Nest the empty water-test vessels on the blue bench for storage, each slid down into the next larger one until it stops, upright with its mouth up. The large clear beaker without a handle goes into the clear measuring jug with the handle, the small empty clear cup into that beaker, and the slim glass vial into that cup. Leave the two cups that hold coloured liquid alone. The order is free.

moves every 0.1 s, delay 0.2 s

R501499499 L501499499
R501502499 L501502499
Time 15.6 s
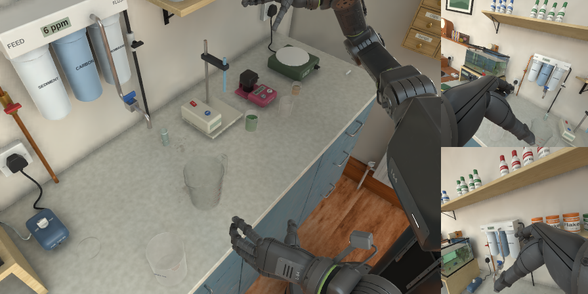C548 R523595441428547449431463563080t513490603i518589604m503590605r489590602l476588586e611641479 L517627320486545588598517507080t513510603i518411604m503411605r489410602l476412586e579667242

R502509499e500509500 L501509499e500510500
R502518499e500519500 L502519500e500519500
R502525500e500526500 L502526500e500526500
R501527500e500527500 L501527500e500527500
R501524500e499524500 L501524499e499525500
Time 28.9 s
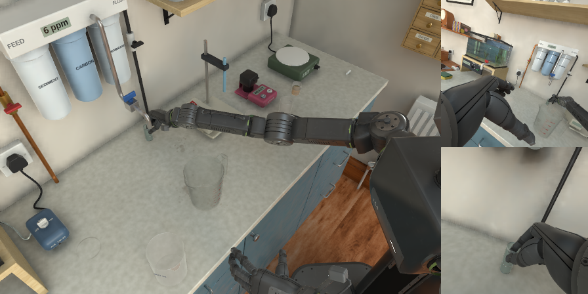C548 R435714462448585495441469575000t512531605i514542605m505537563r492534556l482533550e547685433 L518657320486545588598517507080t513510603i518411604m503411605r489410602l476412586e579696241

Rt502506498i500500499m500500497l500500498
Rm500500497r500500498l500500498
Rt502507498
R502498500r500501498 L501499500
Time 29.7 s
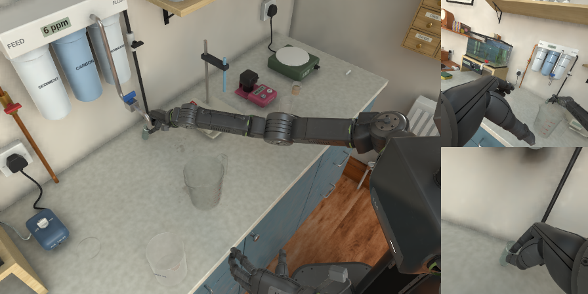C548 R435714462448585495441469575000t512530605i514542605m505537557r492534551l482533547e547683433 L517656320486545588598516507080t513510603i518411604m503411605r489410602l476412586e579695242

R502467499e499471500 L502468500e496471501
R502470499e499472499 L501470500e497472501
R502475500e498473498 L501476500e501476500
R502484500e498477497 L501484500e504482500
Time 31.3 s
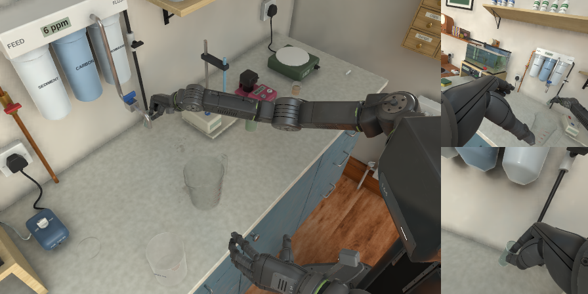C548 R445696461450586489434470569000t512531604i514542605m505537557r492535551l482533547e557678443 L517641320486545588598516507080t513510603i518411604m503411605r489410602l476412586e579680241

R563487499500485497500t502510497i500498499r500501499
R563488501500487497500t503511497i501496498m500500498r500501498l500501499e556495543
R563489503500489497500l500501498e557488541
R563490505500491497500t503509497m500500498r500501498e559481539 L501500499
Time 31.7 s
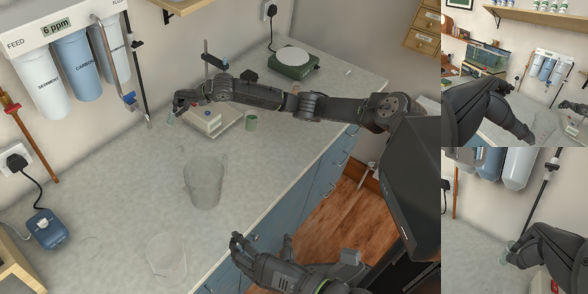C548 R467691461455587481422472556000t513532604i514543605m505537556r492535550l482534545e578682459 L517641320486545588598517507080t513510603i518411604m503411605r489410602l476412586e579680241

R563490508500493497500t502510497m500501498e559477534
R562491509500495497500e558478526
R561491510500497497500e555488515
R561493512500498496500e552502504
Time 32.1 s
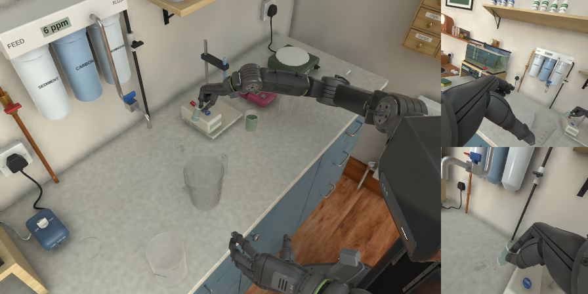C548 R492688463459589477416474548000t513531605i515542605m505538554r492536548l482535544e599675471 L518641320486545588598517507080t513510603i518411604m503411605r489410602l476412586e579680241

R561494515500500495500
R561495519500502495500
R561497522499505495500
R560498524499506494500
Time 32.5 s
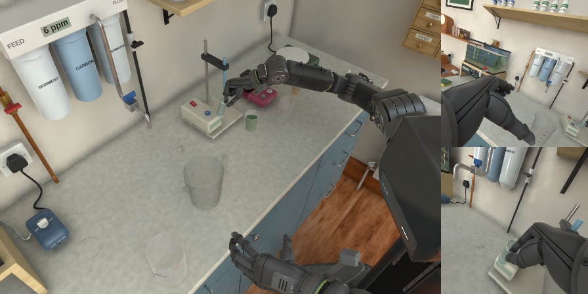C548 R510686467463590477415478548000t513531605i515542605m505538554r492536548l482535544e617679470 L517641320486545588598517507080t513510603i518411604m503411605r489410602l476412586e579680241

R559500525499508493500e542507488
R558502527499510493500e547493492
R557503529499512493500e547488492
R556503530498513494500e542493488
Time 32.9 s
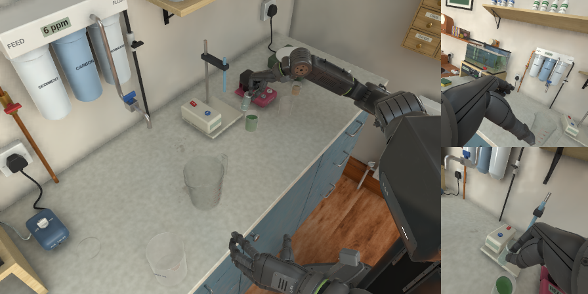C548 R531686476467592479419484556000t513531605i515542605m505538554r492536548l482535544e633683465 L517641320486545588598517507080t513510603i518411604m503411605r489410602l476412586e579680242

R555505532498515494500e535500483
R554508534498517494500e535497483
R552509535498520494500e534491485
R549509534498520495500e530492486
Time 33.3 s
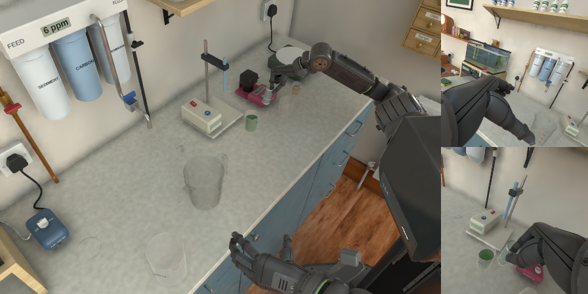C548 R551688487470594482429491569000t513531605i514542605m505538554r492536548l482535544e646681460 L517641320486545588598517507080t513510603i518411604m503411605r489410602l476412586e579680242

R539508529498517496500
R528506521499513497500
R515503511
R507501504t501507498i500498499
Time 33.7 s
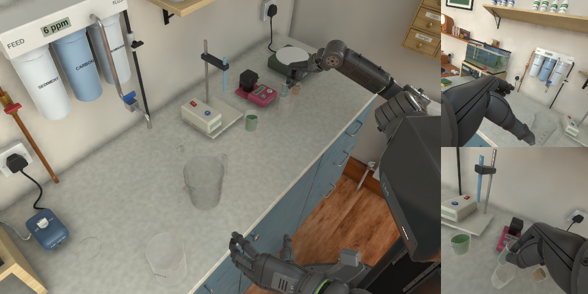C548 R565691497472595485444496583000t513531605i514542605m505538554r492536548l482535544e654679456 L518641320486545588598517507080t513510603i518411604m503411605r489410602l476412586e579680242

R503500501t501506498i500499499m500500501r500499501l500499501
R502500500500501500500m500499502r500499502
Rt501507498m500499503l501499502
hold
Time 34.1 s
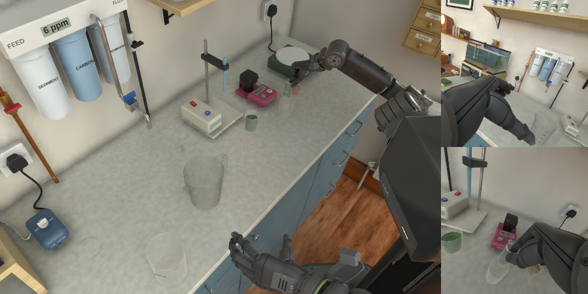C548 R566692499472595486447496584000t513531605i514542605m505537554r492535549l482534544e655679455 L517641320486545588598517507080t513510603i518411604m503411605r489410602l476412586e579680242

hold
R499501497501500498500
R498505495502500497500
R498519495502500497500
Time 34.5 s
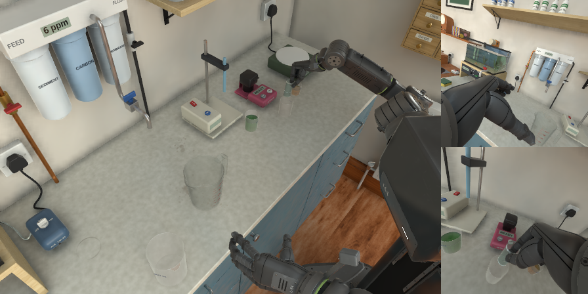C548 R566692498472595487447496585000t513531605i514542605m505537557r492535550l482534546e655679455 L517641320486546588598517507080t513510603i518411604m503411605r489410602l476412586e579680242

R500532497
R501541499
R501540499
R501532499
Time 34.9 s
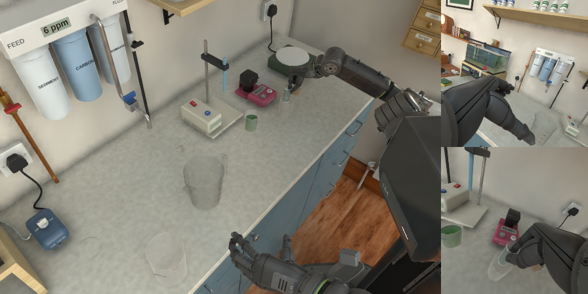C548 R566702497475596488447496585000t513531605i514542605m505537557r492535550l482534546e656682453 L517641320486546588598517507080t513510603i518411604m503411605r489410602l476412586e579680242

R501523499t501509497e502505494
R501514499t501508497
R501508500t501507498
Ri500499499
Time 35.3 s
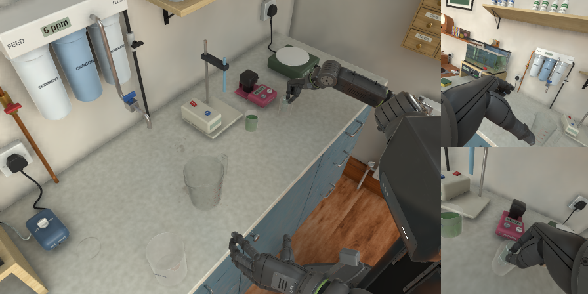C548 R566712497475596488447497585000t513531605i514543605m505537557r492535550l482534546e656685450 L517641320486546588598517507080t513510603i518411604m503411605r489410602l476412586e579680242

R501501500
hold
hold
hold
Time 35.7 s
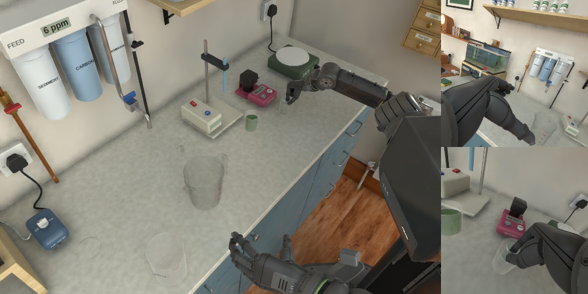C548 R566713497475596488447496585000t513531605i514543605m505537557r492535550l482534546e656685450 L517641320486545588598517507080t513510603i518411604m503411605r489410602l476412586e579680242

hold
hold
hold
R500499499
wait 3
R500499500t500505499
R500499501t500502499i500499500
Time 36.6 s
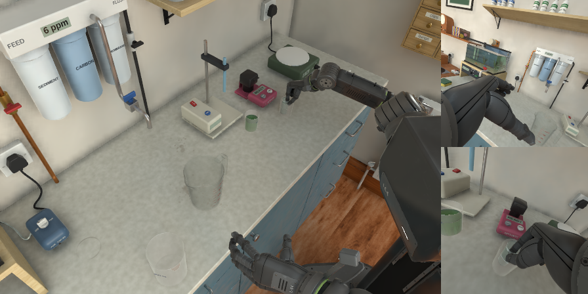C548 R566713497475596488447496585000t513531605i514543605m505537557r492535550l482534546e656685450 L517641320486545588598517507080t513510603i518411604m503411605r489410602l476412586e579680242

R499499502t500499500i500501500
Ri500502501
R500495501t501498500i500502501
R500491500t500498500i499504501
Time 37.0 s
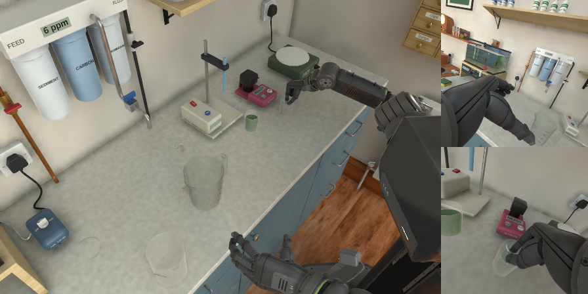C548 R565713498475596488447496585000t512530605i514543605m505537557r492535550l482534546e655685451 L517641320486545588598517507080t513510603i518411604m503411605r489410602l476412586e579680242

R500487500t500495499i498508500m500500501r500500501l500500501
R500486500t500495500i499508500m500500503r500499502
R499488503t500498500m500500504r500499504
R497490505t500501500m500500504r500499504l500500501
